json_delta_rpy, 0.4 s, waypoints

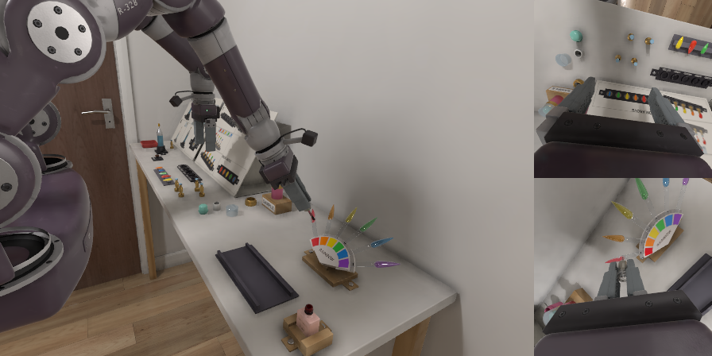R 562 -91 963, 49 -23 -84, -63 -76 -16, 17. L 472 306 1016, 0 0 -100, 0 100 0, 94. Base. Camera 178 -574 1231, 48 81 -33, 86 -50 4

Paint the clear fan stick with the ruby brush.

{"right": {"position": {"x": 6.1, "y": 5.0, "z": -2.0}, "rotation": {"roll": -0.1, "pitch": 0.1, "yaw": -0.1}, "grip": 0.13}, "left": {"position": {"x": -0.1, "y": 0.4, "z": -0.1}, "rotation": {"roll": 0.1, "pitch": -0.1, "yaw": 0.0}}}
